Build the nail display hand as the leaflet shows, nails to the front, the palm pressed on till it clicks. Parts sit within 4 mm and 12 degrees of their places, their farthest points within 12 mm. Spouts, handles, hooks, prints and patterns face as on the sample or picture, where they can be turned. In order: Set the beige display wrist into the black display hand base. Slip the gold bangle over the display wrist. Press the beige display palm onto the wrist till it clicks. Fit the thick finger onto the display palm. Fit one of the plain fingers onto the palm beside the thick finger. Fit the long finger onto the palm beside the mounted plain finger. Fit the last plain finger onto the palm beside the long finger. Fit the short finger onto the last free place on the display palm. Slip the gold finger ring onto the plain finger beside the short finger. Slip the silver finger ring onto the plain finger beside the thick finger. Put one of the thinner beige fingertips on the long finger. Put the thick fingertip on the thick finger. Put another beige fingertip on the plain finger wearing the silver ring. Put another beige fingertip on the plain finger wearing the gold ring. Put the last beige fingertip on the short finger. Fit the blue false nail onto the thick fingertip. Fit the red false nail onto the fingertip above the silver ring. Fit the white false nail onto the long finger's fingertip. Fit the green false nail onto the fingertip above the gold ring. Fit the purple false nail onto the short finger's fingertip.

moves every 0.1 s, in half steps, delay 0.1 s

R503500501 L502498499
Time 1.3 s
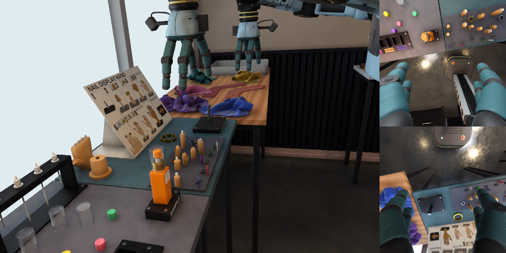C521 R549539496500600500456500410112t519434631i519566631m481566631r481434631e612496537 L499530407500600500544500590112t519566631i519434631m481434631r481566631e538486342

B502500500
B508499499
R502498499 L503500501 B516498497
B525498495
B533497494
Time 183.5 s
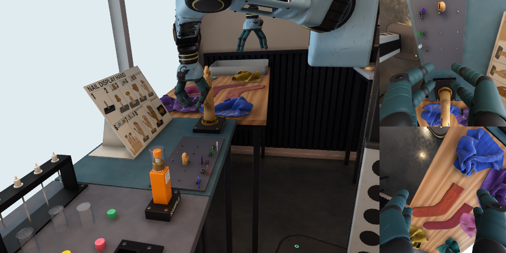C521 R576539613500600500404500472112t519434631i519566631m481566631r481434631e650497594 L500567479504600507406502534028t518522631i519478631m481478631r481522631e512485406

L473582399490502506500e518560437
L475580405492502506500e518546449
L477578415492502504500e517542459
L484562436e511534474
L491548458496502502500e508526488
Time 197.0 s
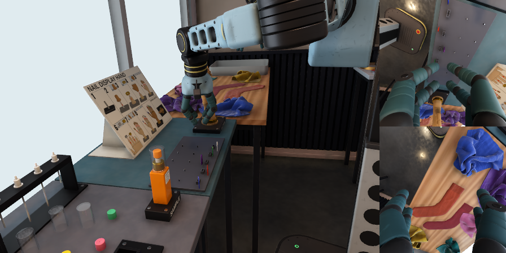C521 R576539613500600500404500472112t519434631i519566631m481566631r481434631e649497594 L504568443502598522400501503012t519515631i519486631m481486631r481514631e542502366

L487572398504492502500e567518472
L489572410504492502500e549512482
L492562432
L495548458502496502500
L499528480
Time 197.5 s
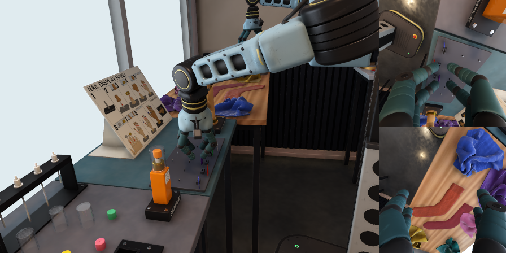C521 R576539613500600500404500472112t519434631i519566631m481566631r481434631e649496594 L501583422500597526400500497012t519515631i519486631m481486631r481514631e556506361

hold
hold
hold
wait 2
L502498502
L502498504
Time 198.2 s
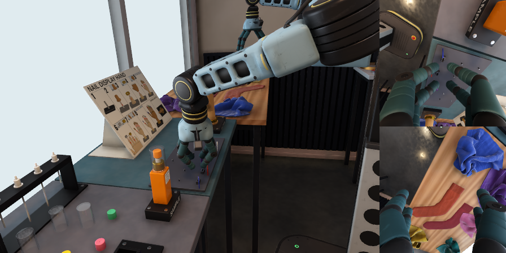C521 R576539613500600500404500472112t519434631i519566631m481566631r481434631e649496594 L500587420499597526400500497012t519515631i519486631m481486631r481514631e556506360

hold
hold
hold
L502510498500502500500
L502522498500506500500
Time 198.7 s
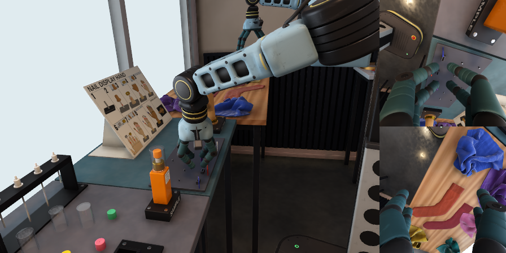C521 R576539613500600500404500472112t519434631i519566631m481566631r481434631e649496594 L500587421499597526400500497012t519515631i519486631m481486631r481514631e556506360

L502534498e474484507
L502538500500506500500e466482511
L504536500e470486511
L502528500e476490509
L502516498e486496506
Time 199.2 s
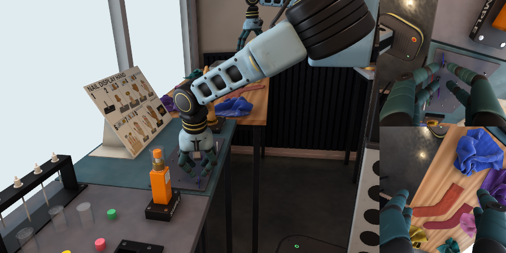C521 R576539613500600500404500472112t519434631i519566631m481566631r481434631e649497594 L501594421500597526400500500012t519515631i519486631m481486631r481514631e551503362

hold
hold
Lt500494500i500505500m500504500r500495500
hold
Lt500494500m500505500r500494500
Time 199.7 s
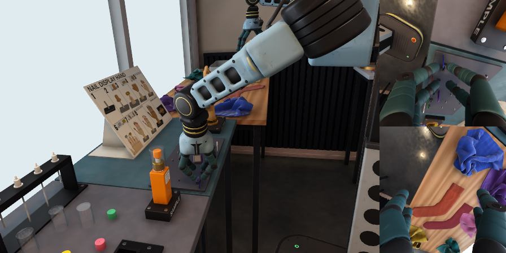C521 R576539613500600500404500472112t519434631i519566631m481566631r481434631e649496594 L501596420500597526400500500008t519512632i519488631m481488631r481512631e550503363

Lt500494500i500505500m500505500r500494500
Li500505500m500505500r500495500
Lt500499499i500500501m500505500r500496500
Lt500494497i500507497m500506497r500493497
L502500500t500487493i500519490m500517491r500482490
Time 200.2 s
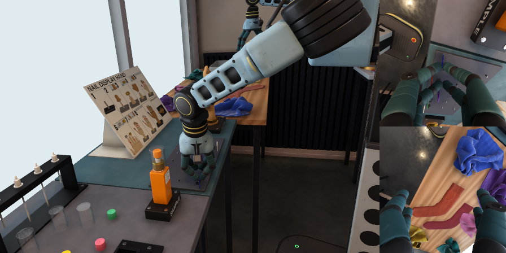C521 R576539613500600500404500472112t519434631i519566631m481566631r481434631e649496594 L501596420500597526400500500000t519507632i519491632m481493631r481507632e550503363

Lt500480489i500529481m500526482r500472481
Lt500480488i500530480m500528481r500471480
L502498500
L502490500
L502480502500502500500t500481489
L502468512i500530480
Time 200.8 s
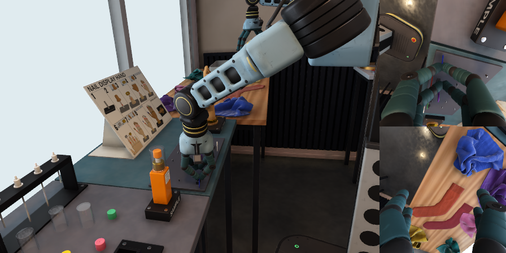C521 R576539613500600500404500472112t519434631i519566631m481566631r481434631e649496594 L501595420500597526400500500000t519505630i519493631m481495630r481505631e550503363

L505456530504504500500
L508444556506506498500
L511436582510508498500
L513434600512510498500
L515436610514512498500
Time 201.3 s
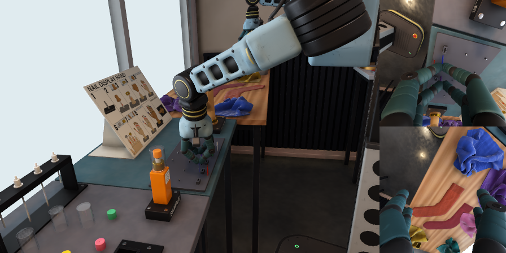C521 R576539613500600500404500472112t519434631i519566631m481566631r481434631e649496594 L501586429502596528400501504000t519505630i519493631m481495630r481505631e549502363

L516438614514512498500
L516440616514512498500
L516442616514512496500
L516444616514512496500
L516446618514512496500
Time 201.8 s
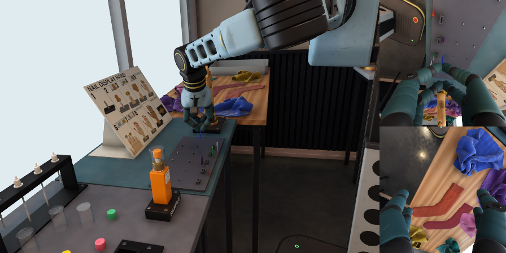C521 R576539613500600500404500472112t519434631i519566631m481566631r481434631e649496594 L504572454506593537401502513000t519505630i519493631m481495630r481505631e538501369

L516448618516512496500
Re498500498 L516448618516512496500e432480570
L516450618516512496500e436476576
L516452620514512496500
L516454620514512496500
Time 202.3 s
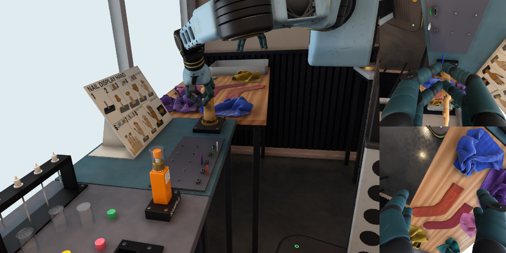C521 R576539613500600500404500472112t519434631i519566631m481566631r481434631e650496594 L507562477513589544402503521000t519505630i519493631m481495630r481505631e523498383

L516458618514512496500
L515464612514512496500
L513472594512510496500
L510482574510506498500
L508492550508504498500t500482490i500531479
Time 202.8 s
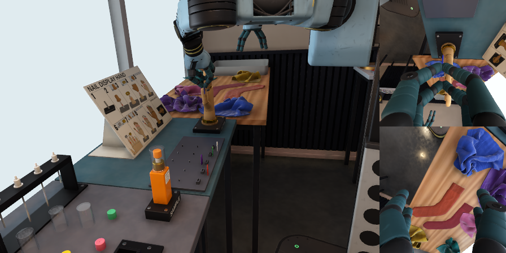C521 R576539613500600500404500472112t519434631i519566631m481566631r481434631e650496594 L511552505521584551405505531000t519505630i519493631m481495630r481505631e512494402

L505500534
L505502518
hold
hold
hold
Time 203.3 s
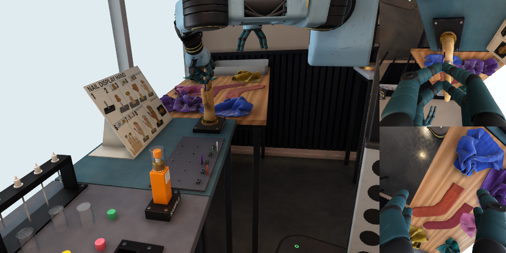C521 R576539613500600500404500472112t519434631i519566631m481566631r481434631e650496594 L512552513523582553406505533000t519505630i519493631m481495630r481505631e510495408

hold
hold
L500498496
L500500494
hold
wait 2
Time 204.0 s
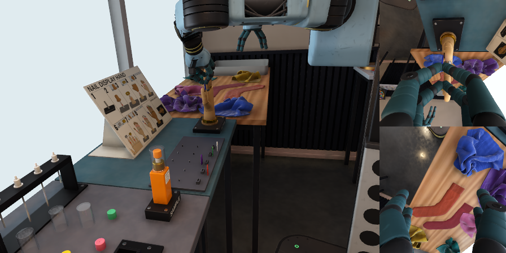C521 R576539613500600500404500472112t519434631i519566631m481566631r481434631e650496594 L512552512523582553406505533000t519505630i519493631m481495630r481505631e510495408

hold
L500500500
L498502502500498502500
L500506504
L500508502
L502508502
L502508502
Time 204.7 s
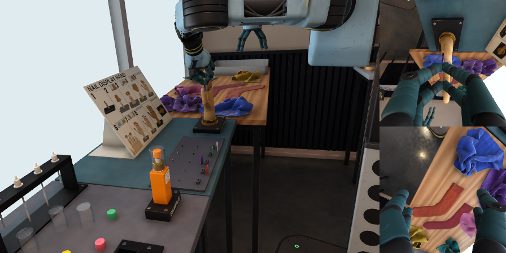C521 R576539613500600500404500472112t519434631i519566631m481566631r481434631e650496594 L512553513522582553405504532000t519505630i519493631m481495630r481505631e510495409

L502506500
Lt500482491i500531478
hold
hold
L502504500e498496508
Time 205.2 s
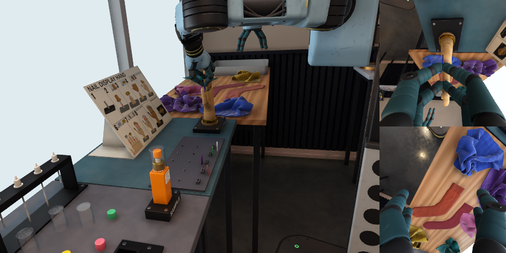C521 R576539613500600500404500472112t519434631i519566631m481566631r481434631e650496594 L512554513522582553405504532000t519505631i519493631m481495630r481505631e510496409

L502508502500498500500
L504512504
L504514502
L504510502500498500500
hold
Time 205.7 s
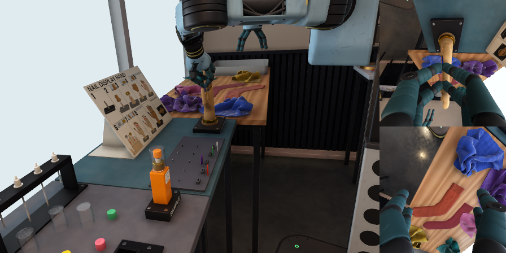C521 R576539613500600500404500472112t519434631i519566631m481566631r481434631e650496594 L512555514521582553405504531000t518505631i519493631m481495630r481505631e510495410

hold
hold
L502504500
L502502500t500487493i500525484m500521487r500478486
Lt500495498i500509496m500508496r500492496
Lt500501500i500499500m500499500r500501500
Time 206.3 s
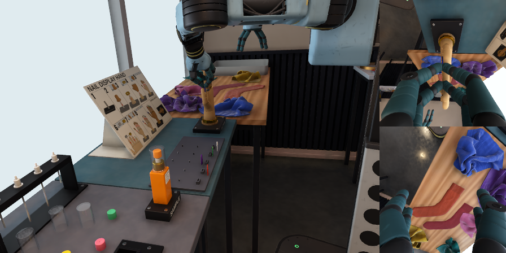C521 R576539613500600500404500472112t519434631i519566631m481566631r481434631e650496594 L512555514520582553405504531000t518505631i519493631m481495630r481505631e510495410

Lt500503500i500497500m500497500r500503500
Lt500506500i500496500m500495500r500505500
Lt500508501i500495500r500505500
Lt500509501
L502500498t500509502i500499500m500498501r500503500
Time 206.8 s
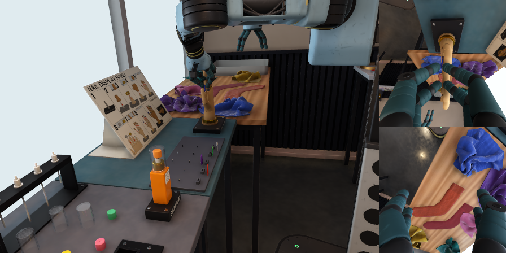C521 R576539613500600500404500472112t519434631i519566631m481566631r481434631e650496594 L512556514521582553405504531004t518508630i519488631m481490630r481510631e510495410

L500498498t501506502i500501500
L500484492t500500501
L500472486t500499500i500499500m500497500r500502500
L499470474
L499478462m500498500
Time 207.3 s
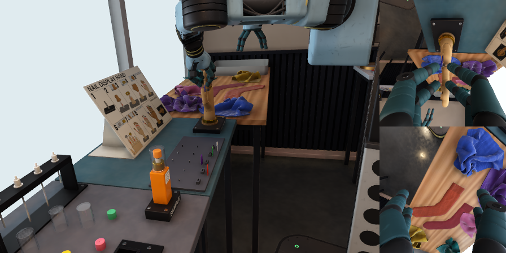C521 R576539613500600500404500472112t519434631i519566631m481566631r481434631e650496594 L512554513521582553405504531012t518515632i519487631m481488631r481513631e510495409

L496498436498500500500r500501500
L495516412496498502500
L495534390
L496544378496498502500
L498552376494498504500
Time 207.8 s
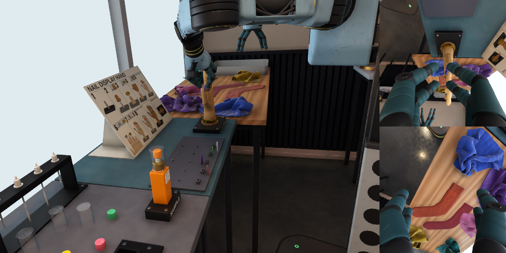C521 R576539613500600500404500472112t519434631i519566631m481566631r481434631e650496594 L511554499519583553405503530013t518514631i519485631m481486631r481514631e515495396

L498556376
L498558378494498504500
L496560378494498502500
L496560378494500502500
L496562378494500502500e570514442
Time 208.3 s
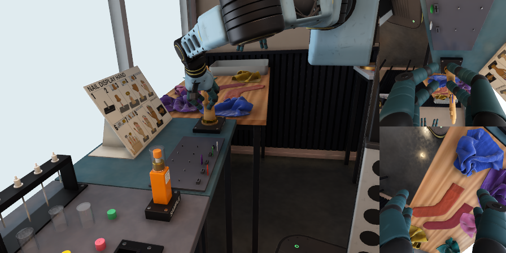C521 R576539613500600500404500472112t519434631i519566631m481566631r481434631e650496594 L510566473516585550404502528013t518514631i519485631m481486631r481514631e529500376

L498562380494498504500e570512450
L498562382492498504500e571512458
L499560388
L499556396494498502500
L499544418
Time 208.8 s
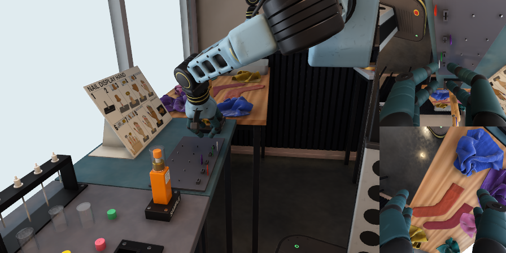C521 R576539613500600500404500472112t519434631i519566631m481566631r481434631e649497594 L509579447514587547404501527013t518514631i519485631m481486631r481514631e544502365

L500532442496498502500
L501516468
hold
hold
hold
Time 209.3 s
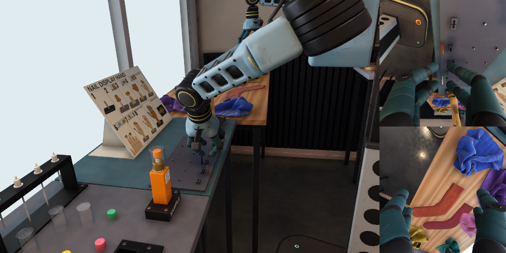C521 R576539613500600500404500472112t519434631i519566631m481566631r481434631e649496594 L508586435513588546403500526013t518514631i519485631m481486631r481514631e550502362

hold
hold
hold
L502500502
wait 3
L502508500500498500500
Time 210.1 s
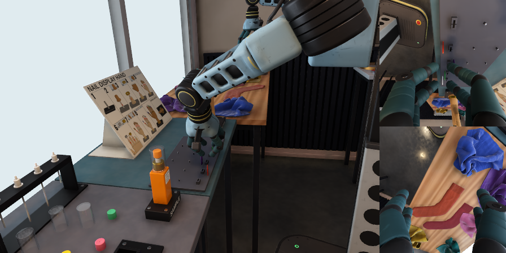C521 R576539613500600500404500472112t519434631i519566631m481566631r481434631e649496594 L508586435513588545403500526013t518514631i519485631m481486631r481514631e550502362

L502520498500494500500
L502532498500492500500
L500538498500492502500
L500536500
L502530500
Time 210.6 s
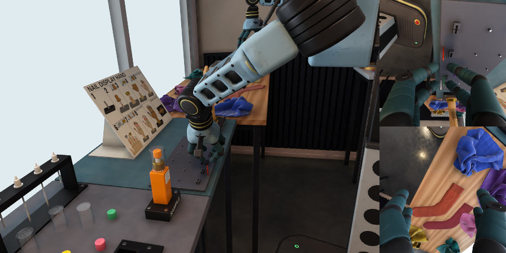C521 R576539613500600500404500472112t519434631i519566631m481566631r481434631e649496594 L508592435511588546402500522013t518514631i519485631m481486631r481514631e548502363

hold
L502508498
hold
Lt500494500i500505500m500505500r500495500
hold
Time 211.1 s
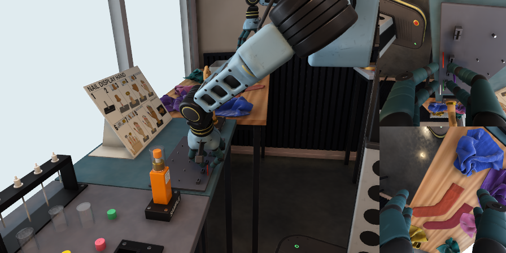C521 R576539613500600500404500472112t519434631i519566631m481566631r481434631e649496594 L508595435510588546402500522013t518514631i519485631m481486631r481514631e546502364

Lt500494500i500505500m500505500r500495500
Lt500494500i500505500m500505500r500495500
Li500505500m500505500r500495500
Lt500498500m500503500r500497500
Lt500492496i500513494m500511495r500489495
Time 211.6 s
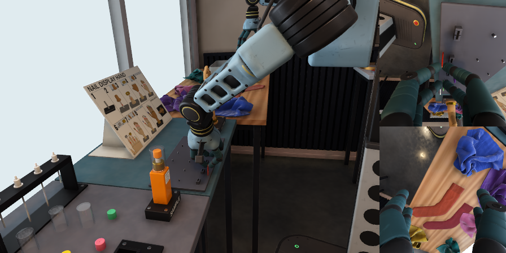C521 R576539613500600500404500472112t519434631i519566631m481566631r481434631e649496594 L508595435510588546402500522000t518506632i519491632m481493631r481507631e546502364

Lt500485491i500523486m500521487r500479487
Lt500479487i500530479m500528480r500472480
Lt500481488i500529480r500473481
L502496500t500480488i500530480m500528481r500473481
L502488500
L502478502r500473482
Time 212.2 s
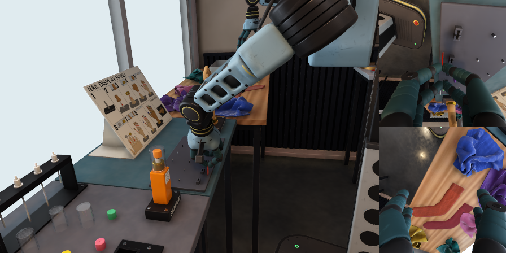C521 R576539613500600500404500472112t519434631i519566631m481566631r481434631e649496594 L508595435510588546402500522000t518505630i519493631m481495630r481505630e546502364

L502464514
L503450532
L506434560
L509422584
L511418602
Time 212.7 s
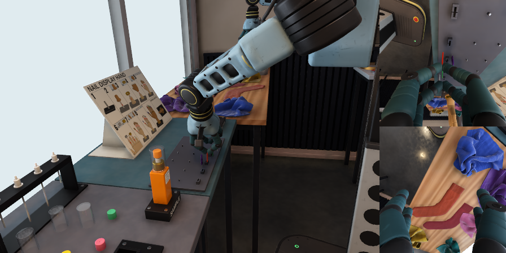C521 R576539613500600500404500472112t519434631i519566631m481566631r481434631e649496594 L509585442510588546402500521000t518505630i519493631m481495630r481505630e547502364

L513420610
L514422614
L514424616
L514426616
Re498500498 L512428618e418478577
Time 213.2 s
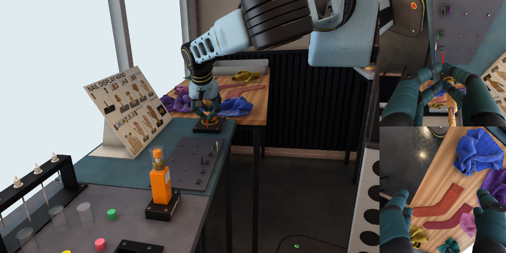C521 R576539613500600500404500472112t519434631i519566631m481566631r481434631e649496594 L511568466510589545402500522000t518505630i519493631m481495630r481505630e535501371

L514430618e421472588
L512430620e425462594
L514432618
L512432620502502500500
L514434620
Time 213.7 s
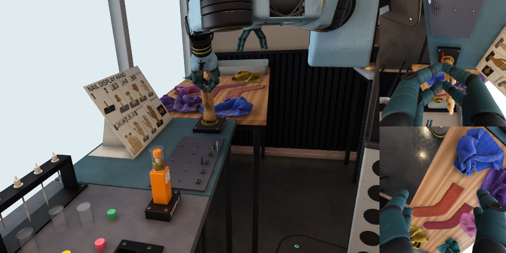C521 R576539613500600500404500472112t519434631i519566631m481566631r481434631e649497594 L513553492510589545402500522000t518505630i519493631m481495630r481505630e518495390

L514436620
L514440616
L511446608
L511458590
L508470570
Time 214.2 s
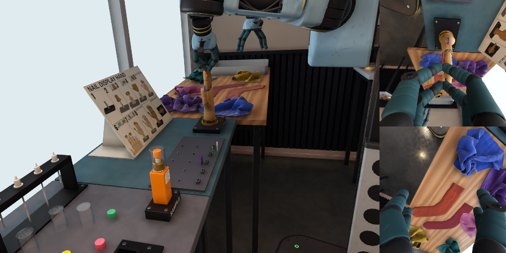C521 R576539613500600500404500472112t519434631i519566631m481566631r481434631e649497594 L516540518511589545403500523000t518505630i519493631m481495630r481505630e510488414

L505486548
L503496532
L500500516
Lt500481489
hold
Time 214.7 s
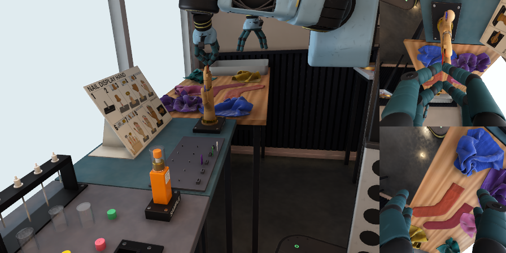C521 R576539613500600500404500472112t519434631i519566631m481566631r481434631e650497594 L517538527511588546403500523000t518505630i519493631m481495630r481505630e509486425

hold
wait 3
L500500494
hold
hold
hold
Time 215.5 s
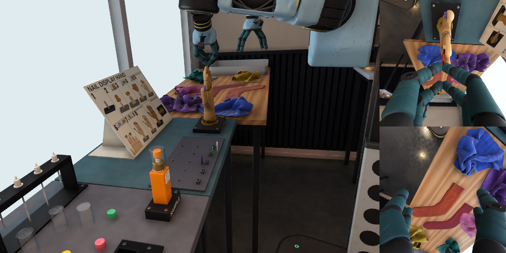C521 R576539613500600500404500472112t519434631i519566631m481566631r481434631e650497594 L516538527510588546403500522000t518505630i519493631m481495630r481505630e509487425

hold
L498500498500498500500
L494504500498496498500
L494508500
L498510498
L500510496500498500500
L500510496i500531479
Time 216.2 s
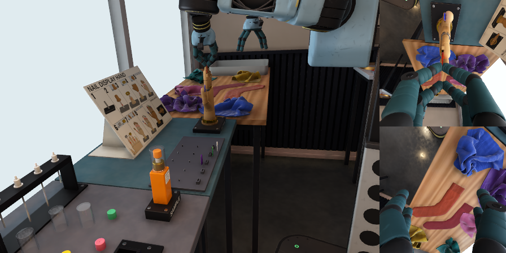C521 R576539613500600500404500472112t519434631i519566631m481566631r481434631e650497594 L515539528511589545402501521000t518505630i519493631m481495630r481505630e509487426

hold
hold
hold
L500504498
L500510498500498498500
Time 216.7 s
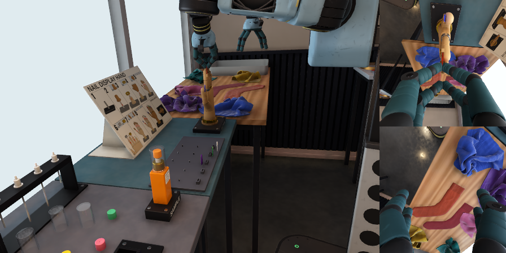C521 R576539613500600500404500472112t519434631i519566631m481566631r481434631e650497594 L515540527510589545402501520000t518505630i519493631m481495630r481505630e509487426

L500514498e500498504
L500514496500498498500e500500504
hold
hold
hold
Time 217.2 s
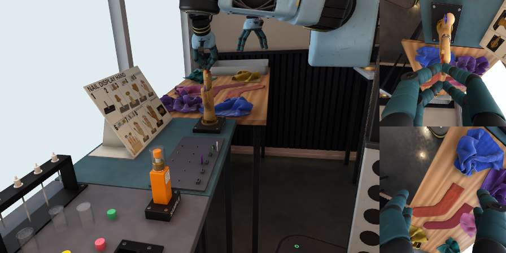C521 R576539613500600500404500472112t519434631i519566631m481566631r481434631e649497594 L515542527510589545402502519000t518505630i519493631m481495630r481505630e509487426

L500506498t501482490
L500502498500500498500t501486493i500524485m500521487r500479487
Lt500495498i500509496m500508496r500492496
Lt500501500i500499500m500499500r500501500
Lt500503500i500497500m500497500r500503500
Lt500505500i500496500m500496500r500504500
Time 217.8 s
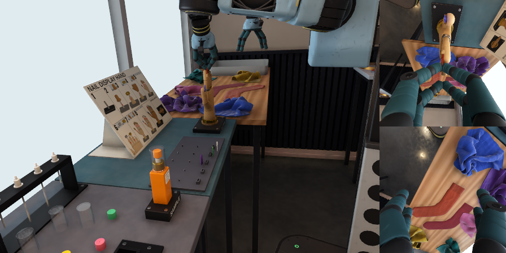C521 R576539613500600500404500472112t519434631i519566631m481566631r481434631e649497594 L515542527511589545402503519000t518505630i519491631m481494630r481506630e509487426

hold
Lt500504501
Lt500504501
L502498496t500504501
L502486496t500504501i500501500
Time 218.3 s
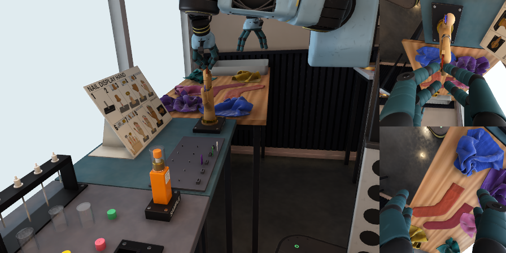C521 R576539613500600500404500472112t519434631i519566631m481566631r481434631e649497594 L515542527511589545402503519005t518508630i519487631m481490630r481510630e509487426

L502472496t501506501i500499500m500497500r500503500
L502460490t501503500
L503460478498500502500i500498500m500497501r500504501
L505478456496500502500m500498501
L506500434492498502500t500500501
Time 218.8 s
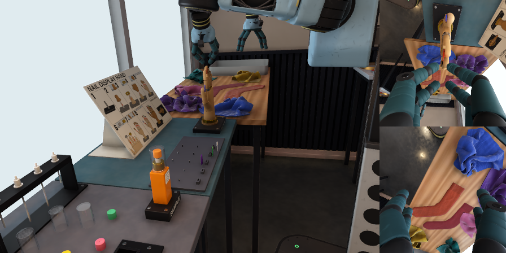C521 R576539613500600500404500472112t519434631i519566631m481566631r481434631e650497594 L515536526511589545402502519011t518514630i519486631m481487631r481513631e509485425

L505528412490498502500m500499500
L505546400488498502500
L507564394488500502500
L507574394488500502500
L507582398486498502500
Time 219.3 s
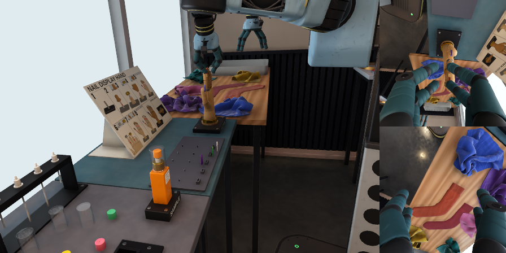C521 R576539613500600500404500472112t519434631i519566631m481566631r481434631e650497594 L516544506508592538402501517012t518514631i519486631m481486631r481514631e511487411

L507586402486498502500e518526437
L507590406488498502500e522526437
L507594410488498502500
L507600414490498502500
L506602422490500502500
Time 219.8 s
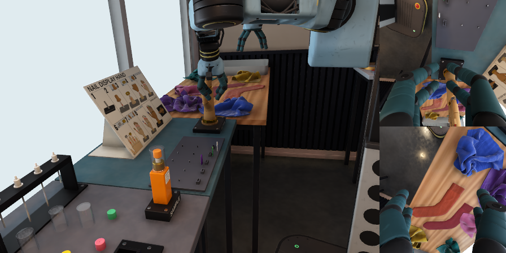C521 R576539613500600500404500472112t519434631i519566631m481566631r481434631e649497594 L517561488506595531401501516012t518514631i519486631m481486631r481514631e515493395

L506604434492500502500
L504600450492500502500
L503580468
L501558482
L502532492
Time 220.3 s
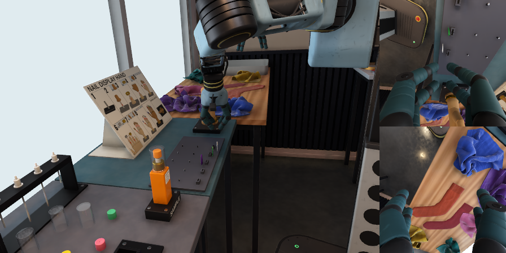C521 R576539613500600500404500472112t519434631i519566631m481566631r481434631e649497594 L518584474505597526401501516012t518514631i519486631m481486631r481514631e518501389

hold
L502502498
hold
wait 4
L502498502
Le494490508
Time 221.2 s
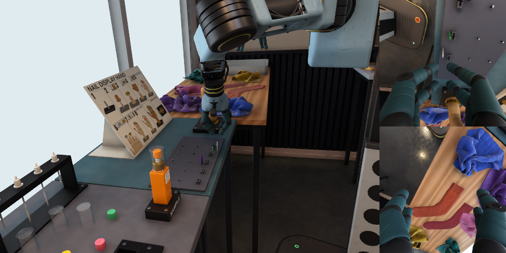C521 R576539613500600500404500472112t519434631i519566631m481566631r481434631e649497594 L518587474505597525401501516012t518514631i519486631m481486631r481514631e518502390

hold
hold
hold
hold
L502510498
L502522498
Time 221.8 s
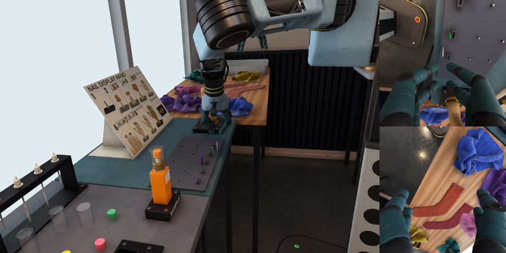C521 R576539613500600500404500472112t519434631i519566631m481566631r481434631e649497594 L518587474505597525401501515012t518514631i519486631m481486631r481514631e518501391

L502534498500502502500
L502538498
L500536498
L502530498
L502518498
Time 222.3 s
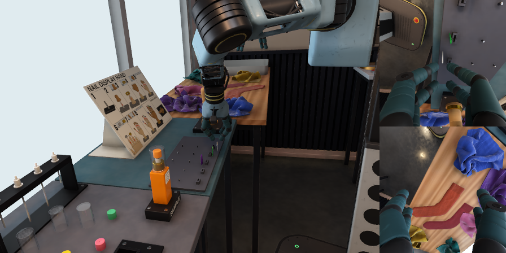C521 R576539613500600500404500472112t519434631i519566631m481566631r481434631e649497594 L518593474504597525401500516012t518514631i519486631m481486631r481514631e516503393

hold
hold
Lt500494500i500506500m500505500r500495500
hold
Lt500494500i500506500m500505500r500495500
